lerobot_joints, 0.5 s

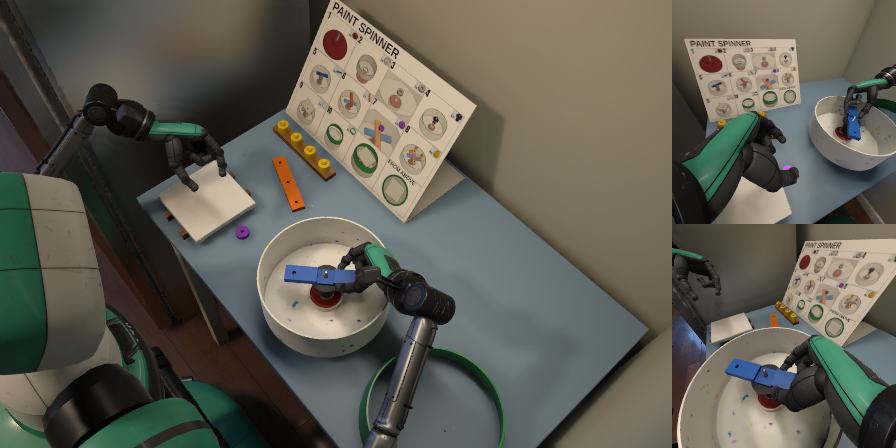R joints 41 33 -28 95 90 -79 1, 468 -67 124, -46 47 -75, 70 71 2, 15, tips 16 26 124, 15 66 125, 6 45 62, -10 43 56, -22 41 51. L joints -1 38 26 135 78 -84 32, 383 226 193, -5 -64 -76, -100 9 -1, 27, tips 15 -18 124, 15 -76 126, 6 -44 74, -10 -40 66, -21 -39 60. Torso joints 278. Base. Camera 131 -439 1096, 35 40 -85, 77 -64 1
{"right_j1.pos": 41.2, "right_j2.pos": 33.1, "right_j3.pos": -28.1, "right_j4.pos": 94.5, "right_j5.pos": 89.7, "right_j6.pos": -79.5, "right_j7.pos": 1.0, "right_grip.pos": 15, "right_thumb_x.pos": 15.7, "right_thumb_y.pos": 25.9, "right_thumb_z.pos": 124.3, "right_index_x.pos": 14.8, "right_index_y.pos": 66.2, "right_index_z.pos": 125.3, "right_middle_x.pos": 6.5, "right_middle_y.pos": 45.2, "right_middle_z.pos": 62.2, "right_ring_x.pos": -10.0, "right_ring_y.pos": 42.9, "right_ring_z.pos": 55.6, "right_little_x.pos": -21.7, "right_little_y.pos": 41.5, "right_little_z.pos": 50.7, "left_j1.pos": -1.4, "left_j2.pos": 37.9, "left_j3.pos": 26.5, "left_j4.pos": 134.6, "left_j5.pos": 78.3, "left_j6.pos": -84.4, "left_j7.pos": 31.5, "left_grip.pos": 28, "left_thumb_x.pos": 14.8, "left_thumb_y.pos": -17.9, "left_thumb_z.pos": 124.1, "left_index_x.pos": 14.6, "left_index_y.pos": -76.2, "left_index_z.pos": 125.6, "left_middle_x.pos": 6.4, "left_middle_y.pos": -43.5, "left_middle_z.pos": 73.8, "left_ring_x.pos": -9.7, "left_ring_y.pos": -40.1, "left_ring_z.pos": 65.7, "left_little_x.pos": -21.5, "left_little_y.pos": -38.9, "left_little_z.pos": 59.6, "t1.pos": 278.0, "forward.pos": 0.0, "left.pos": 0.0, "turn_left.pos": 0.0}

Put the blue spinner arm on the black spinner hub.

{"right_j1.pos": 41.2, "right_j2.pos": 33.1, "right_j3.pos": -28.1, "right_j4.pos": 94.5, "right_j5.pos": 89.7, "right_j6.pos": -79.5, "right_j7.pos": 1.1, "right_grip.pos": 0, "right_thumb_x.pos": 16.2, "right_thumb_y.pos": 35.0, "right_thumb_z.pos": 122.4, "right_index_x.pos": 16.1, "right_index_y.pos": 56.0, "right_index_z.pos": 122.7, "right_middle_x.pos": 6.5, "right_middle_y.pos": 45.2, "right_middle_z.pos": 62.1, "right_ring_x.pos": -10.3, "right_ring_y.pos": 42.3, "right_ring_z.pos": 55.8, "right_little_x.pos": -20.9, "right_little_y.pos": 40.6, "right_little_z.pos": 51.3, "left_j1.pos": -1.4, "left_j2.pos": 37.9, "left_j3.pos": 26.5, "left_j4.pos": 134.6, "left_j5.pos": 78.3, "left_j6.pos": -84.4, "left_j7.pos": 31.5, "left_grip.pos": 98, "left_thumb_x.pos": 14.7, "left_thumb_y.pos": 11.8, "left_thumb_z.pos": 123.0, "left_index_x.pos": 22.3, "left_index_y.pos": -103.6, "left_index_z.pos": 124.7, "left_middle_x.pos": 3.8, "left_middle_y.pos": -96.5, "left_middle_z.pos": 125.9, "left_ring_x.pos": -9.7, "left_ring_y.pos": -40.1, "left_ring_z.pos": 65.3, "left_little_x.pos": -21.3, "left_little_y.pos": -38.9, "left_little_z.pos": 59.7, "t1.pos": 278.0, "forward.pos": 0.0, "left.pos": 0.0, "turn_left.pos": 0.0}
